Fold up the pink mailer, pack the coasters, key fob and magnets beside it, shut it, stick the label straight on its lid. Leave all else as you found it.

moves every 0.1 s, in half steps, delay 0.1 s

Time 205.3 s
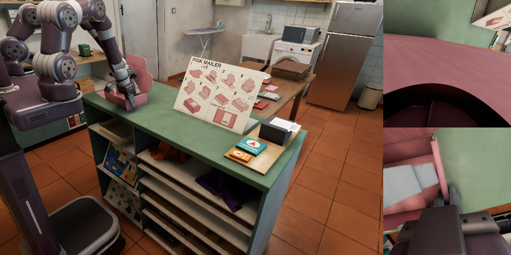C530 R428633532522596515573494432014e405516494 L432620542554574460558433454000e366523540

L407480558533502542500
L400488563539504549500
L400492569537504548500
L401496571533504544500
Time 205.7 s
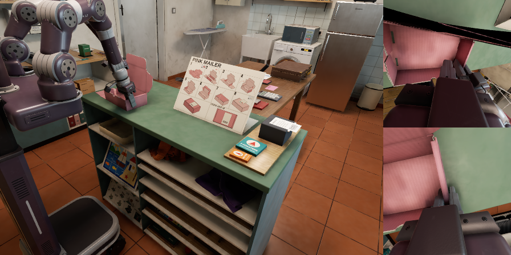C530 R428633532522596515573494432014e406516494 L414616554530593479571463441000e359510537

L407502576526502535500
L413506579517502524500
L415510579510502515500
L417514577509500511500
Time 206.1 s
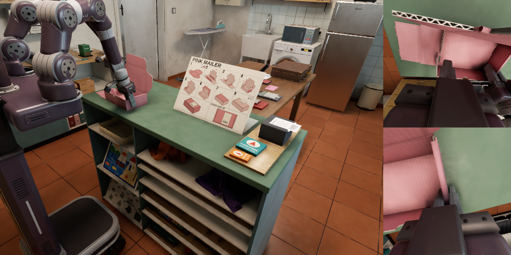C530 R428633532522596515573494432014e405516494 L394616570507600495576492435000e355508540

L417520573507500509500
L420528567505500507500
L421534561504500504500
L426538550
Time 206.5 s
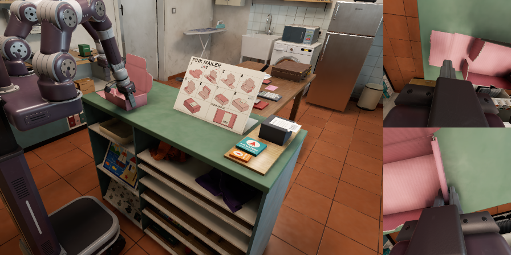C530 R428633532522596515573494432014e406516494 L377620586501600499576498434000e349511549

L444530536
L461520524
L481510512
hold
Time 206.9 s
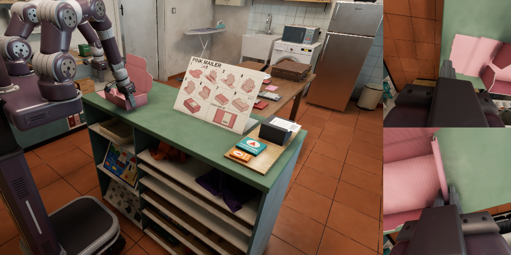C530 R428633532522596515573494432014e406516493 L366626594501600499575499434000e344515556

L498498498
hold
L500502498
L502514500
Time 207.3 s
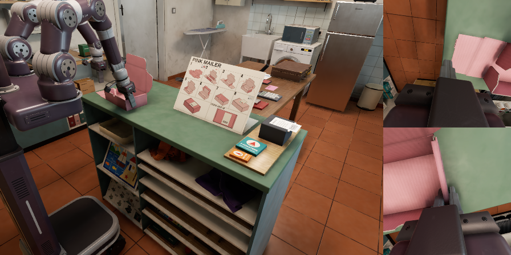C530 R428633532522596515573494432014e406516494 L364627595500600500575500434000e343515556

L504528502500502500500
L504544502
L504552500502502500500
L504544498
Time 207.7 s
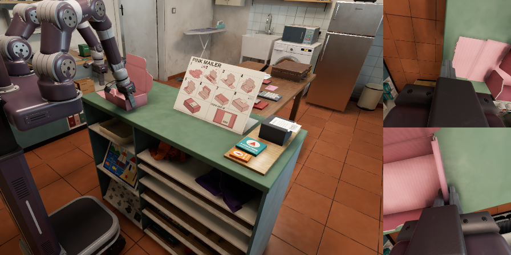C530 R428633532522596515573494432014e405516494 L365633595500600500575500434000e345520558

L504528498
L504512496
L505504493
L509504491500500500500
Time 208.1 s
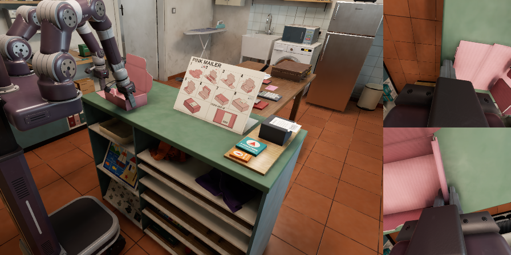C530 R428633532522596515573494432014e406516494 L366640595500600500575500433000e346525560

L511504489
L509498489498500498500
L507494491495500493500
L505482493487500486500
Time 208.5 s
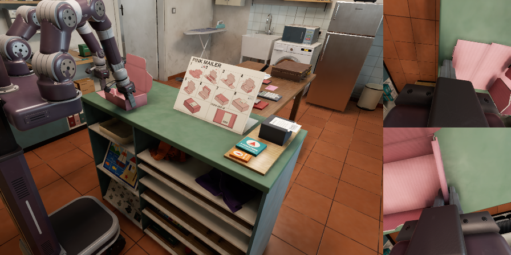C530 R428633532522596515573494432014e406516494 L367640594500600500574500433000e347525560

L505472491480500480500
L505470489475498473500
L510468487471498469500
L514470481470500464500
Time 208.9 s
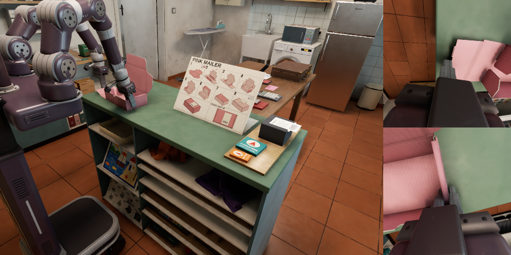C530 R429634531522596515573494432014e406516493 L368635594513598487573482434000e342523562

L521472478470500464500
L525480473473500469500
L530488469479500475500
L525498473484500484500
